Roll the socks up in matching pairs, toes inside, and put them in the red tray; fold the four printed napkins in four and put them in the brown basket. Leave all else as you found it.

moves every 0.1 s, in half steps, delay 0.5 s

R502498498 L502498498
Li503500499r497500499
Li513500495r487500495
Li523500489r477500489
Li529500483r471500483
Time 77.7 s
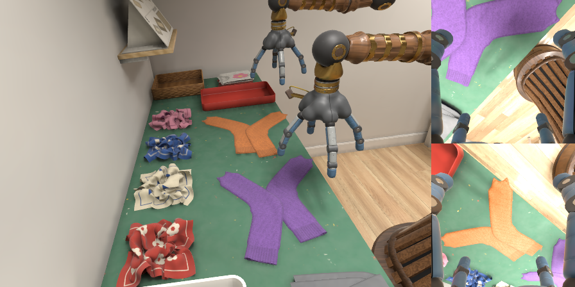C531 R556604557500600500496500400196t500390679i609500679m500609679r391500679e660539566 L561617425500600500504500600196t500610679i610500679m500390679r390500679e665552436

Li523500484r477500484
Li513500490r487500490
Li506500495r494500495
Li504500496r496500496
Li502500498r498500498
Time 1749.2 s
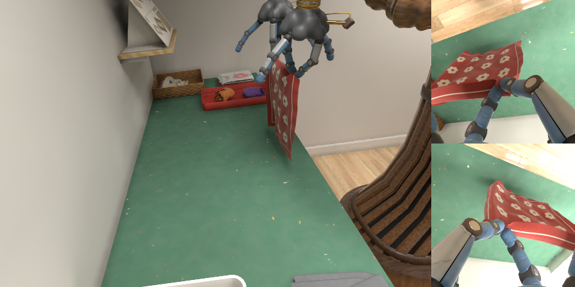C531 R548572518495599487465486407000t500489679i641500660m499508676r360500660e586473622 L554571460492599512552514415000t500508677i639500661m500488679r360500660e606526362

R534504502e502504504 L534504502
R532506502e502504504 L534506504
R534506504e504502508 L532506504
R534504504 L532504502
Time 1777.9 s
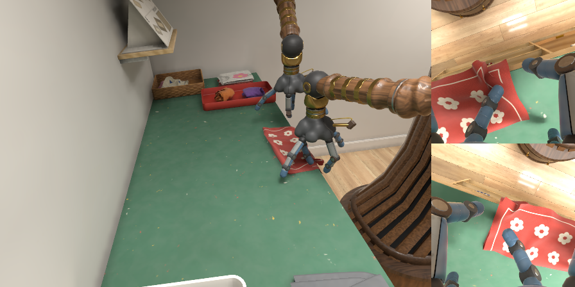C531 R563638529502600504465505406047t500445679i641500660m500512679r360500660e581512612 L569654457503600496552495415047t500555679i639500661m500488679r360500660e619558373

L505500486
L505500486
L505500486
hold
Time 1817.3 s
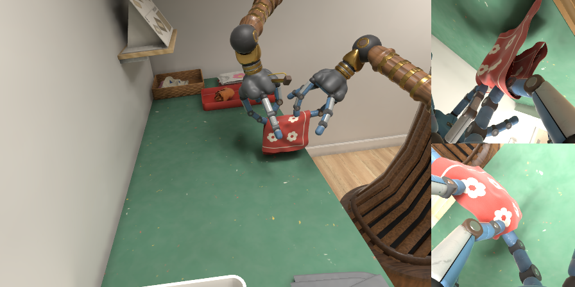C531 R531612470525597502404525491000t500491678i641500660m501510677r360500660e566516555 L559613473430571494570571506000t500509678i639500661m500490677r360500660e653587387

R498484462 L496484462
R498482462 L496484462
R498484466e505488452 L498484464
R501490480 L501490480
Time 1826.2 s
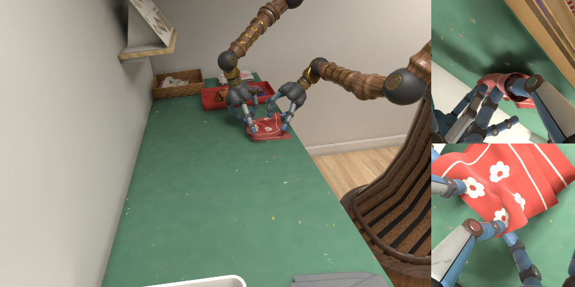C531 R520649542526597502404526491000t500491678i641500660m501510677r360500660e578532594 L548650545429571494570571506000t500509678i639500661m500490677r360500660e629587450

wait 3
R502506502 L502502500
R502514504 L502506502
R502510502 L502504502
hold
hold
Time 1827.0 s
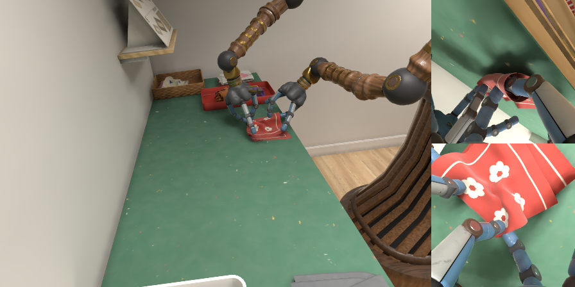C531 R520649542526597502404526491000t500491678i641500660m501510677r360500660e578532594 L548650545429571494570571506000t500509678i639500661m500490677r360500660e629587450

hold
hold
hold
hold
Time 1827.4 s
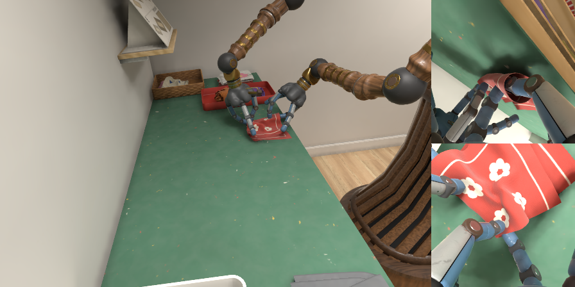C531 R520651543526597502404526491000t500491678i641500660m501510677r360500660e579534593 L548651545429571494570571506000t500509678i639500661m500490677r360500660e629587451

Lm500496501
Lm500493501
Lm500493501
Lm500493500
Lm500493500
Lm500493500
Lm500492501
Lm500491501
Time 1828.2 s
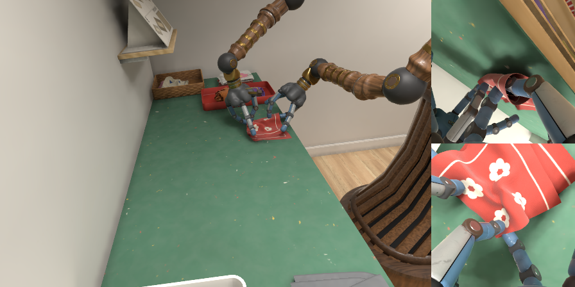C531 R520651543526597502404526491000t500491678i641500660m501510677r360500660e579534593 L548651545429571494570571506002t500507677i639500661m500486678r360500660e629587451

hold
hold
hold
hold
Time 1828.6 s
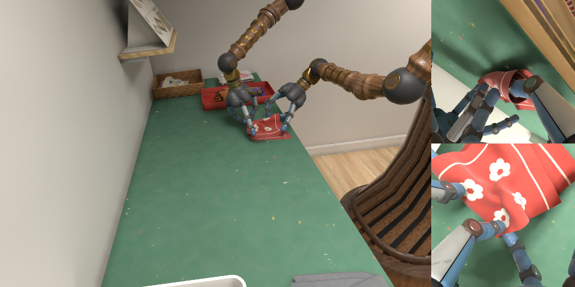C531 R520651543526597502404526491000t500491678i641500660m501510677r360500660e579534593 L548651545429571494570571506009t500506676i639500661m500478678r360500660e629587451

hold
hold
hold
L502496498
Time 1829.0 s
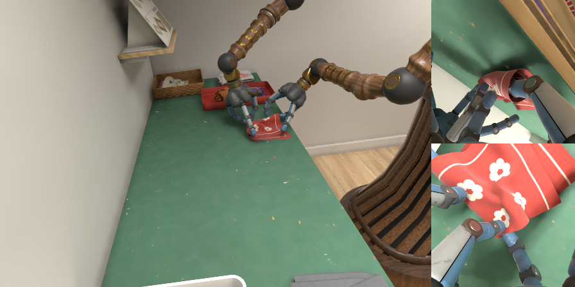C531 R520651543526597502404526491000t500491678i641500660m501510677r360500660e579534593 L548651545429571494570571506016t500506676i639500661m500470679r360500660e629587451

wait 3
Rt500494501m499507501
hold
Rm499507501
Rm500507500
Rm500507500
Rm500508501
Rm500508502
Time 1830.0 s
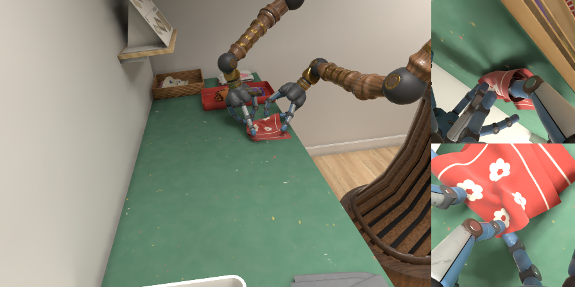C531 R520651543526597502404526491003t500489678i641500660m500512677r360500660e579534593 L548651545429571494570571506016t500506676i639500661m500470679r360500660e629587451

Rm500505501
hold
Rm500501500
hold
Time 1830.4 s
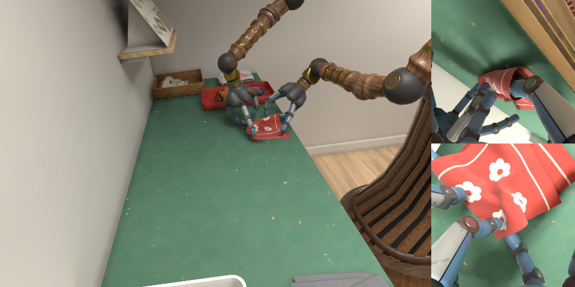C531 R520651543526597502404526491016t500485679i641500660m500521678r360500660e579534593 L548651545429571494570571506016t500506676i639500661m500470679r360500660e629587451

hold
R502496498 L510498499
R502494498 L518500499
R502490498 L522500499
R502490500 L522500499e498500500
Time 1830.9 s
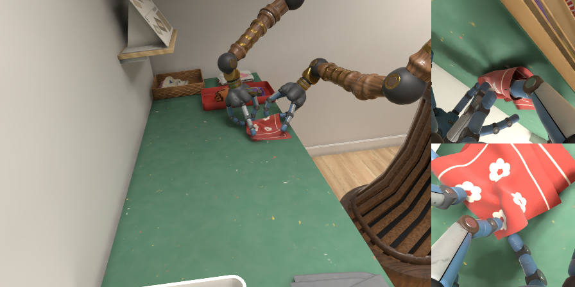C531 R520651543526597502404526491022t500485679i641500660m500527679r360500660e579534593 L548651545429571494570571506016t500506676i639500661m500470679r360500660e629587451

R502492500 L520500501e498500502
R502492498 L520498501e502502504
R502488498 L526498500
R502486500 L528498500
R502484500 L528496500
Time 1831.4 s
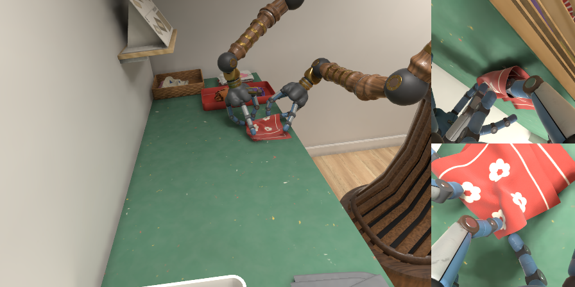C531 R520650543526597502404526491022t500485679i641500660m500527679r360500660e579533593 L551651545429571494570571506016t500506676i639500661m500470679r360500660e630588450

R502484498 L528496502
R504486498 L530498502
R504484498 L530496498
R502472496e494484500 L525482490
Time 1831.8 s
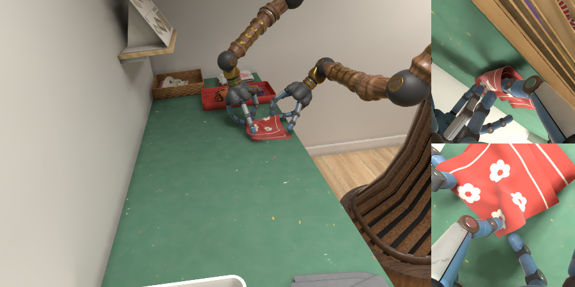C531 R520649543526597502404526491022t500485679i641500660m500527679r360500660e578532594 L556651546430571494570571506016t500506676i639500661m500470679r360500660e633589450

R503460492e492478503 L523468483
R503456490e494478504 L523462479
R503458490e494482502 L521460477
R501458492e494482502 L521462477
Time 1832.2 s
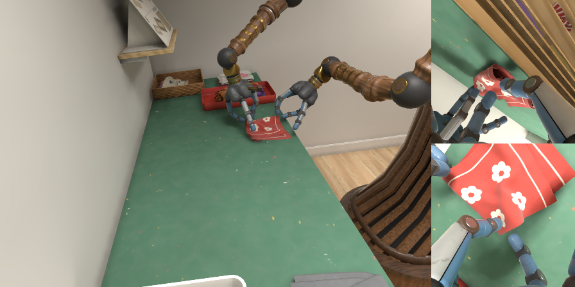C531 R520646543525597502404526491022t500485679i641500660m500527679r360500660e578531596 L562651547429571494570571506016t500506676i639500661m500470679r360500660e636591449

R501458492e494480502 L519466479
R504474496 L511480487
L504492494
hold
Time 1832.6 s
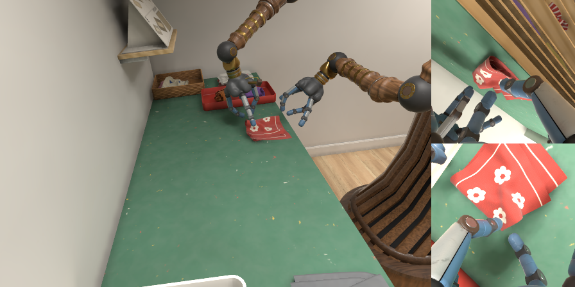C531 R520638541525597503404525491022t500485679i641500660m500527679r360500660e577525598 L567644543430571494570571506016t500506676i639500661m500470679r360500660e641593445

hold
R502498498
hold
R502496496
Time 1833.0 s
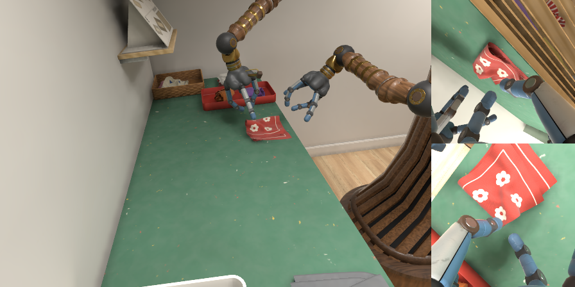C531 R520631540525597503404525491022t500485679i641500660m500527679r360500660e577522600 L570638540430571494570571506016t500506676i639500661m500470679r360500660e644595443

hold
hold
hold
R504498498t500490499i497500502m500507499r502500501
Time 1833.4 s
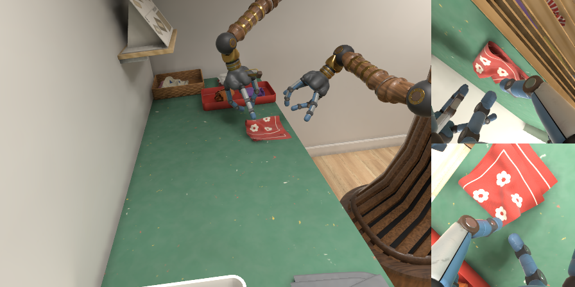C531 R520632540526597502404526491022t500485679i641500660m500527679r360500660e577522600 L569638540429571494570571506016t500506676i639500661m500470679r360500660e644595443

Ri485500510m500511502r514500510
Rt500475508i484500510m500517505r516500510
Rt500473508i484500510m500517505r516500510
Rt500473506i483500508m500517504r517500508
Rt500472503i483500508m500518503r517500508
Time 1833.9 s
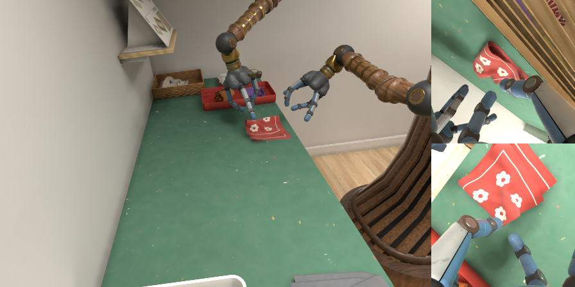C531 R520631540526597502404526491025t500483679i640500661m500528679r360500661e577522599 L569638540429571494570571506016t500506676i639500661m500470679r360500660e644595443

Rt500471501i483500507m500518502r517500507
Rt500471499i482500506m500518501r518500506
Rt500471496i482500505m500518500r518500505
Rt500472494i482500504m500518499r518500504
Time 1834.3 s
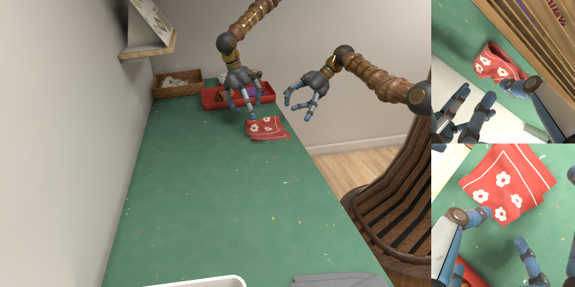C531 R520631540526597502404526491076t500452686i621500673m500548684r379500673e577522599 L569638540429571494570571506016t500506676i639500661m500470679r360500660e644595443

Rt500472492i486500502m500518499r515500502
Rt500473490i489500501m500518498r511500501
R502498498500498500500t500474488i492500500m500518497r508500500 L504496494
R506496496498488502500t500482490i493500499m500518495r507500499 L506480468500500494500e539514487
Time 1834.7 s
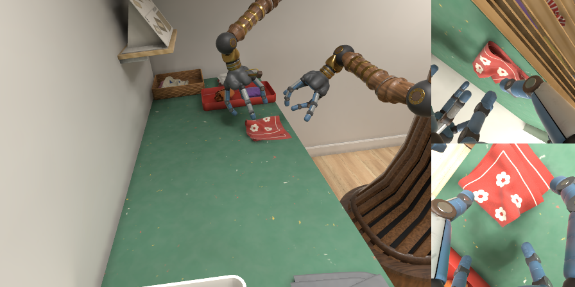C531 R520631540526597502404526491135t500415686i598500681m500570686r401500681e577522599 L569638540429571494570571506016t500506676i639500661m500470679r360500660e644595443

R507494492498476506500i494500499m500518495r506500499 L508464437501500490500e571524477
R509492489498472506500t500498498i494500499m500517494r506500499 L509458427501500488500e575522477
R509492489498474506500t500501500i494500499m500516493r506500499 L510460429501498488500e567516488
R507494492498476506500t500502501i494500499m500513494r506500499 L508462431499498490500e566512500
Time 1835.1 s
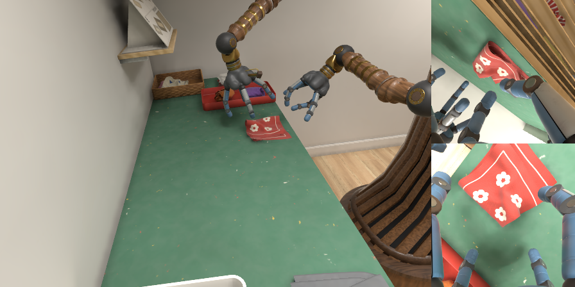C531 R520631540526597503404526490193t500379675i583500683m500592684r417500683e577522599 L570638539429571494570571506016t500506676i639500661m500470679r360500660e644595443

R508496494498476506500t500502501i495500498m500512493r506500498 L506464435499498490500e575510517
R507494492498478504500i495500498r505500498 L506464439499498490500
R509496491498476504500i496500498r504500498 L508468435499498490500e575502541
R511502489498472504500t500501500m500502499 L501474418499498488500e560500534
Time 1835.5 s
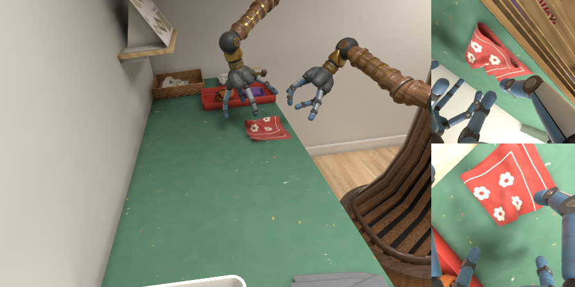C531 R521630538521598505406521472196t500371669i575500682m500613677r425500682e577520601 L571630525436577495577564507016t500506676i639500661m500470679r360500660e661600438

R517506485496470504500 L494476404499500486500e529498516
R517508483496468504500 L488476399501500486500
R517510485496468504500 L488476399501498486500
R517510487496468504500 L488476403501498484500
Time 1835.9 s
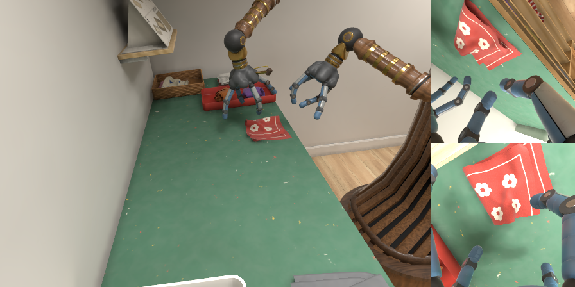C531 R522630537516598507413517455196t500373670i568500679m500624671r432500679e577519602 L571622512443582495582557507016t500506676i639500661m500470679r360500660e681602446

R519510489496468504500 L488476403499498484500
R519510487496468504500e500498502 L488476401499498484500
R517508487496468504500 L488476401501500484500
R517508487496468504500 L486474401501500484500
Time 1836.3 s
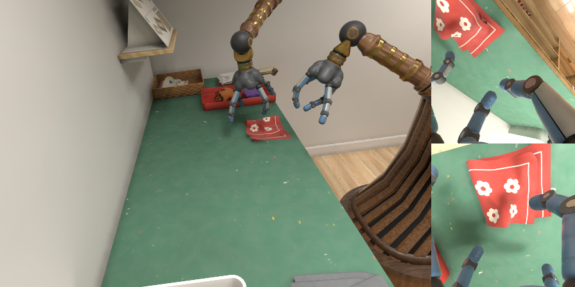C531 R525632534511599508426513434196t500374670i567500679m500625671r433500679e577519603 L569617491452588497587548508016t500506676i639500661m500470679r360500660e686601449

R517510487496470504500 L486478403501498484500
R517514489496472502500 L486484409501498486500
R515514489496478500500 L485486425e456492441
R512510493498486500500 L485484457500500498500e462490430
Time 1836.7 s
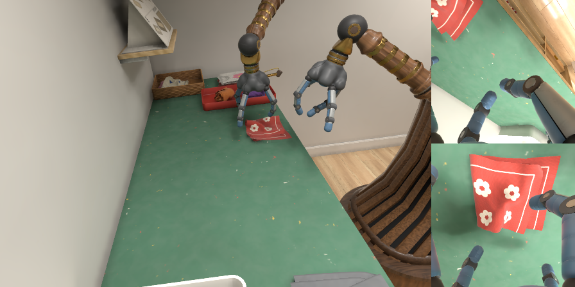C531 R529635532506600507445509417196t500374670i567500679m500625671r433500679e578519604 L566612470462593497592538508016t500506676i639500661m500470679r360500660e677602442

R506504498500492502500 L490490475e465486420
R504500498500496502500 L503502480500500496500e476484413
R506500496498496500500 L509506479e485486429
R506502496498496500500 L505502480e487488451
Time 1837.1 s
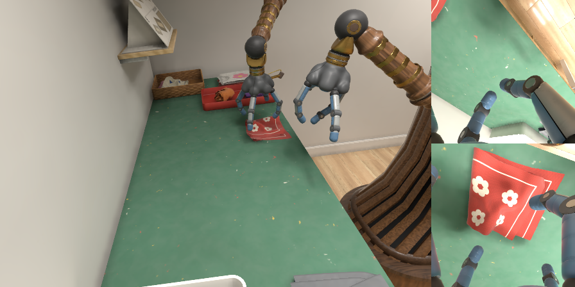C531 R532638529503600505463506407196t500374670i567500679m500625671r433500679e579520605 L563608451471596498595530509016t500506676i639500661m500470679r360500660e666601431

R504502498500496500500 L501498484502500498500e486490463
R504502498500496500500 L499496484e484488467
R504502498500494500500 L499498484500500498500e486490473
R506502498500494500500 L501498482500500498500e489492477
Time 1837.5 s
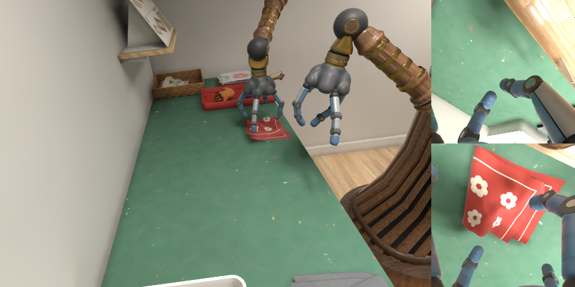C531 R533639529502600504468505405196t500374670i567500679m500625671r433500679e579520605 L562608446472596497596528509016t500506676i639500661m500470679r360500660e662598415

R506502498498494500500 L501496480e490490475
R510508495498488500500 L495494458502500496500e483482453
R514516493498480500500 L490492433502500494500e478474433
R515518489496476502500 L485490419501500492500e477466423
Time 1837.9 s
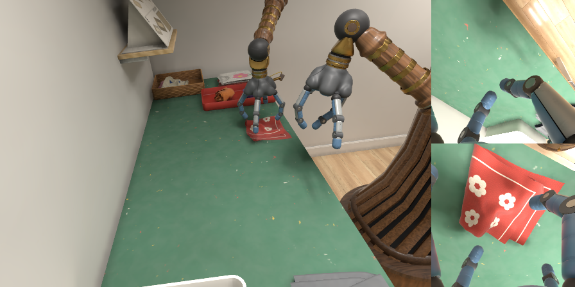C531 R533640528502600504471505404196t500374670i567500679m500625671r433500679e579521605 L561608442473596497596527509016t500506676i639500661m500470679r360500660e660597409

R515518487496474502500 L485488417501500492500e478456411
R517518489496474500500 L487488419502500494500e482448401
R517518489496476500500 L489490421502500494500e486446403
R512510495498486502500 L495492450e488462439
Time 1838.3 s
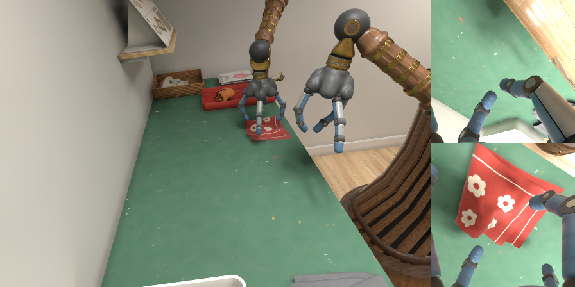C531 R535642527501600503481503402196t500374670i567500679m500625671r433500679e579522605 L560607433476597497597524509016t500506676i639500661m500470679r360500660e658593399

L499496484
L502498500
hold
hold
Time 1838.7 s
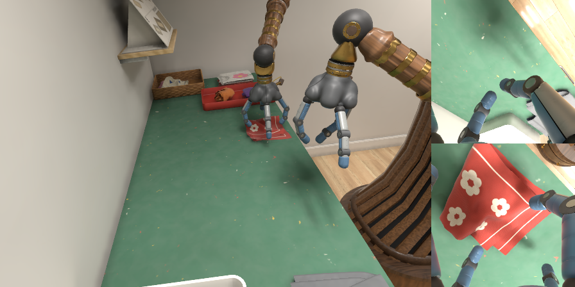C531 R538647524500600500501500400196t500374670i567500679m500625671r433500679e579523604 L556605415482598498598518509016t500506676i639500661m500470679r360500660e655583379

hold
L502500502
R500500502
L504500504
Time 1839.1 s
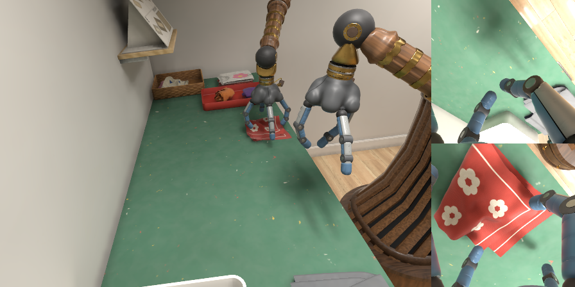C531 R538647524500600500502500400196t500374670i567500679m500625671r433500679e580524604 L556604413482598499598518509016t500506676i639500661m500470679r360500660e654581377

hold
hold
hold
R500508502
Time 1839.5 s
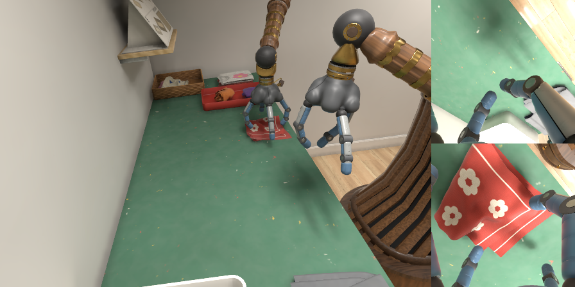C531 R538647524500600500502500400196t500374670i567500679m500625671r433500679e580524604 L556605413482598499598518509016t500506676i639500661m500470679r360500660e654582377

R500518502
R500524502
R498522502e497512484
R498522502500500498500
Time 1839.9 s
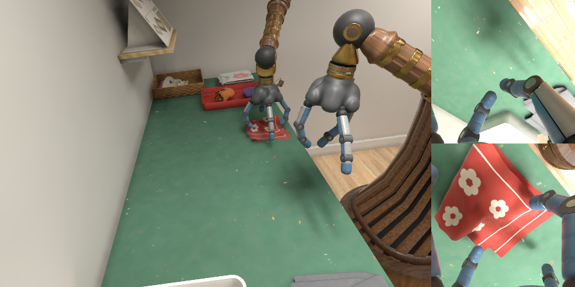C531 R538647524500600500502500400196t500374670i567500679m500625671r433500679e580524604 L556605414482598499598518509016t500506676i639500661m500470679r360500660e655582377

R498520500
R502512494500498500500
R505502488500496502500 L502498500
R507502484
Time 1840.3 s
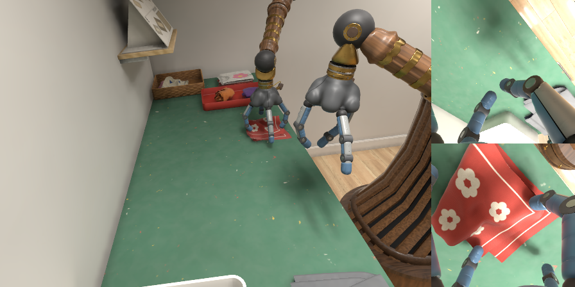C531 R537652525500600500502500400196t500374670i567500679m500625671r433500679e580526603 L556605414482598499598518509016t500506676i639500661m500470679r360500660e655582377

R509502481498496500500
R509502481
R509502481500496500500t500499500
R511502481500496500500
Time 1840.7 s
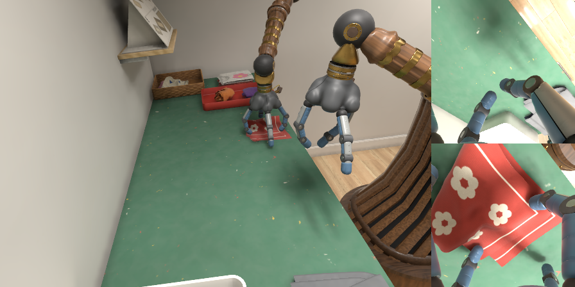C531 R537655524500600500504500400196t500374670i567499678m500625671r433499678e580528601 L556605414482598499598518509016t500506676i639500661m500470679r360500660e655582377

R511502481500496500500
R511502481
R509502483498498500500
R507502490498498500500
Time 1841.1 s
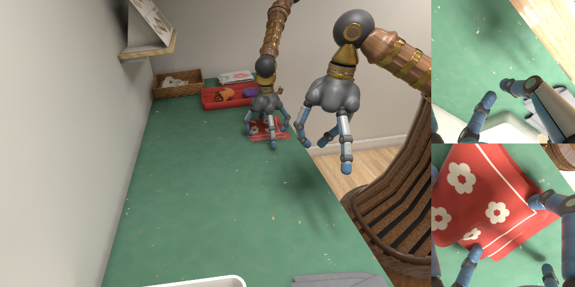C531 R538655520501600500506500400196t500373670i567499678m500625671r433499678e579529598 L556605413482598499598518509016t500506676i639500661m500470679r360500660e655582377

hold
hold
hold
R506494500e496492496
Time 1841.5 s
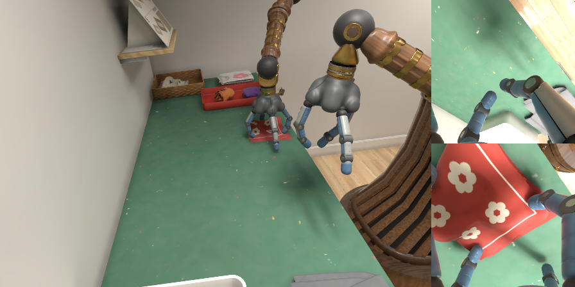C531 R539655516500600500509500400196t500372670i567499678m500625671r433499678e578529596 L556605413482598499598518509016t500506676i639500661m500470679r360500660e655582377

R506484500
R502478500
R500474502
R502472506
R504470508
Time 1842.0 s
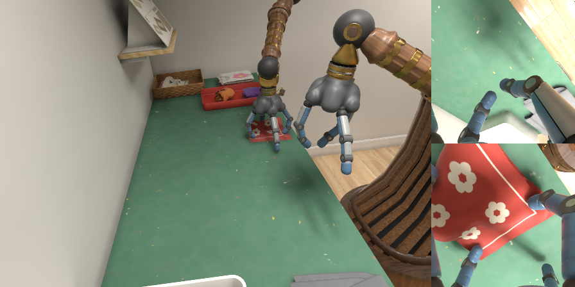C531 R540655516500600500509500400196t500372670i567499678m500625671r432499678e578528596 L556605413482598499598518509016t500506676i639500661m500470679r360500660e655582377

R503470510
R501468510
R501468510
R503472508
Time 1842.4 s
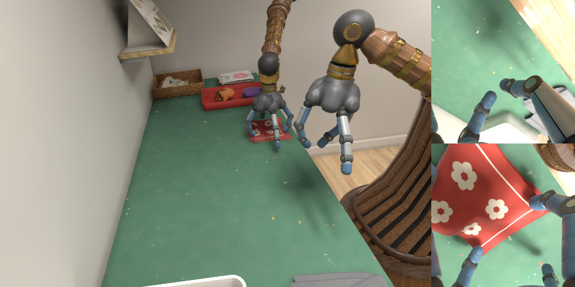C531 R540650516500600500509500400196t500372670i567500679m500625671r433500679e577525598 L556605413482598499598518509016t500506676i639500661m500470679r360500660e655581377

R502482506
hold
hold
hold
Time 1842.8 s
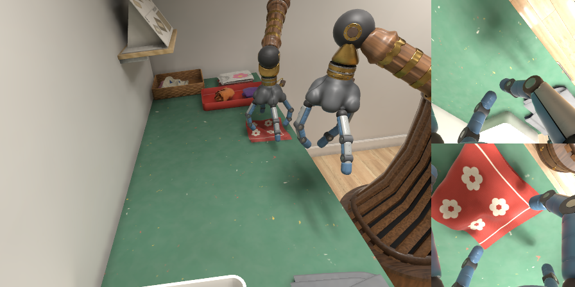C531 R540643518500600500509500400196t500372670i567500679m500625671r433500679e578521602 L556605413482598499598518509016t500506676i639500661m500470679r360500660e655581377

Rt500521510i517500500m500484508r483500500
Rt500527512m500483508
Rt500527510i517500499m500483507r483500499
Rt500528508i518500498m500482506r482500498
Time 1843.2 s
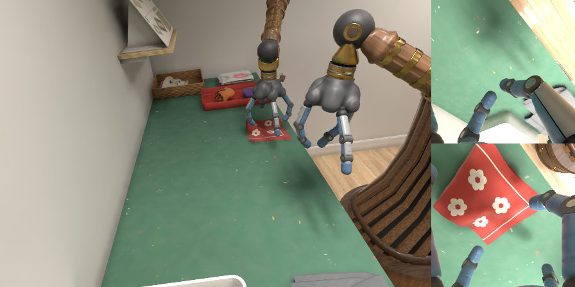C531 R540640519500600500509500400196t500372670i567500679m500625671r433500679e578520603 L556605413482598499598518509016t500506676i639500661m500470679r360500660e655581377

Rt500523504i518500497m500483505r483500497
Rt500518502i517500496m500485504r483500496
Rt500510500i517500495m500486504r483500495
Rt500509499i517500494m500488503r483500494
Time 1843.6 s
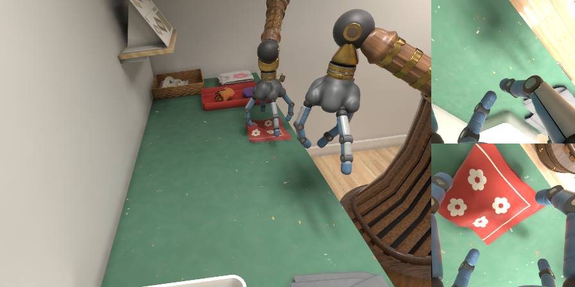C531 R540640519500600500509500400192t500398681i583500679m500610678r417500679e578520603 L556605413482598499598518509016t500506676i639500661m500470679r360500660e655581377

Rt500508499i517500494m500488503r483500494
Rt500508498i515500494m500487502r486500494
Rt500508498i511500495m500487502r489500496
Rt500507498i509500496m500487502r492500497
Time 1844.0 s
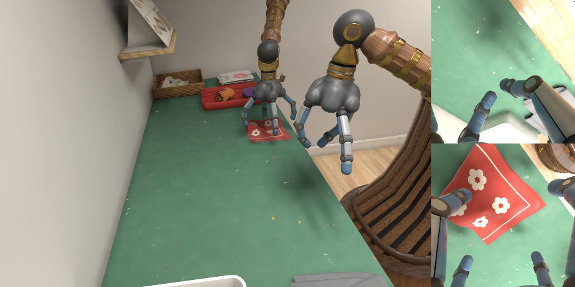C531 R540640519500600500509500400148t500423685i604500675m500591684r396500675e578520603 L556605413482598499598518509016t500506676i639500661m500470679r360500660e655581377

R502498502t500507497i507500497m500488501r493500498
R503498510502500502500t500507497i505500498m500487501r494500497e498494500
R503500520t500507497i505500498m500487500r494500497e498492502
R502500526502500500500i505500498m500487500r494500497
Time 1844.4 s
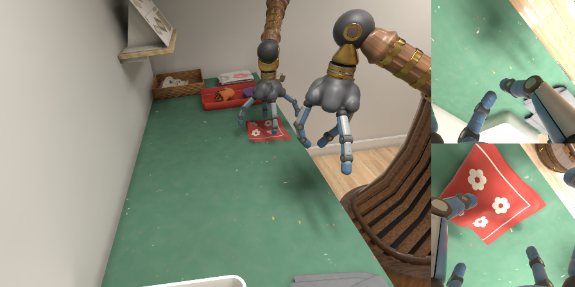C531 R540640519500600500509500400123t500433683i623500668m500576687r377500668e578520603 L556605413482598499598518509016t500506676i639500661m500470679r360500660e655581377

R502500526502500500500i505500498m500487500
R502500526502500500500i505500498m500488500r495500498
R502500526502500500500i505500497m500487499r495500497
R500498526504500500500i505500497m500486498r495500497
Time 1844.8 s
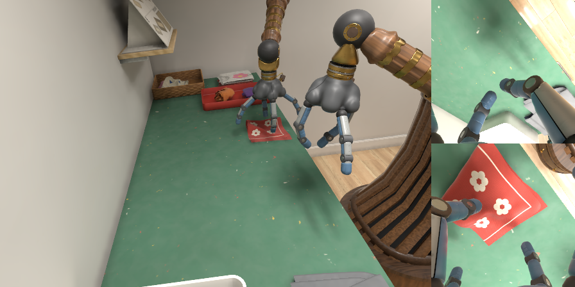C531 R540640521500600501509501400098t500443680i630500665m500560688r370500665e578519603 L556605413482598499598518509016t500506676i639500661m500470679r360500660e655582377

R500498526i503500498m500486498
R502500524502500502500m500487497
R502500524502500502500m500487497
R502500526504500500500m500487496
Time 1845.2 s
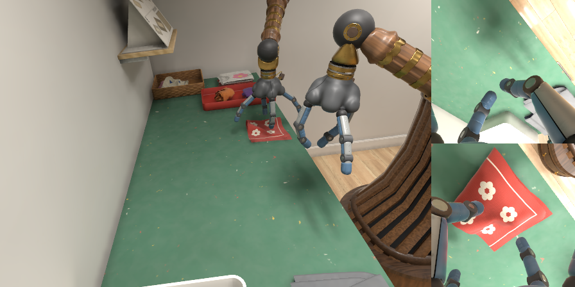C531 R540641526500600502509502400081t500445679i637500662m500545688r363500662e579518607 L556605413482598499598518509016t500506676i639500661m500470679r360500660e655582377

R502500526m500488497
R502500524502500500500m500488496e500494504
R502498524502500502500m500489496
R502498524502500502500m500492497
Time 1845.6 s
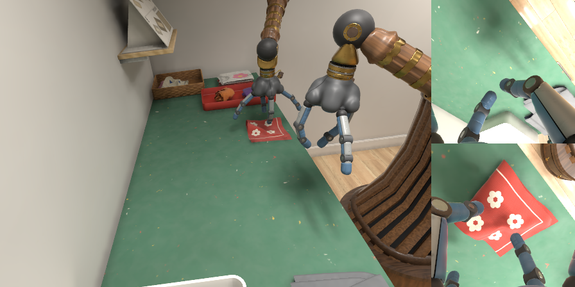C531 R540641532499600504509504401065t500445679i639500661m500529685r362500661e580517609 L556605413482598499598518509016t500506676i639500661m500470679r360500660e655582377

R502502524502500500500
R501508514502500500500
R502514504
R502516500
